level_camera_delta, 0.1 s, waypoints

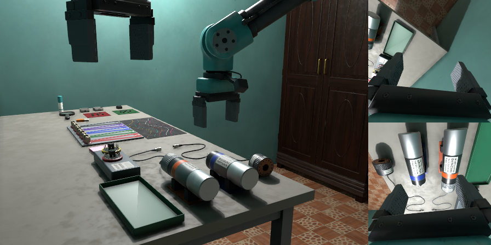R 81 171 774, 0 100 0, -81 0 -58, 94. L -95 3 448, 0 100 0, -57 0 -82, 94. Camera 359, 0 23 97, 100 0 0

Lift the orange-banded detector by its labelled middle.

R458529487500501501500 L500500500
